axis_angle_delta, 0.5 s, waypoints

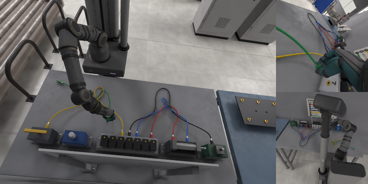R 533 143 78, 13 0 -99, 2 100 0, 10, tips 13 27 104, 20 50 105, 4 50 105. Base. Camera 805 242 825, -52 6 -85, -6 99 11

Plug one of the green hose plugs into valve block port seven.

position: 0.8 0.3 -0.8; rotation: 0.08 -0.64 0.76 0.4; gripper: 0.0; thumb: 0.3 2.1 -0.8; index: -0.1 -1.1 -0.4; middle: 0.0 -0.9 -0.4
base: 0.0 0.0 0.0
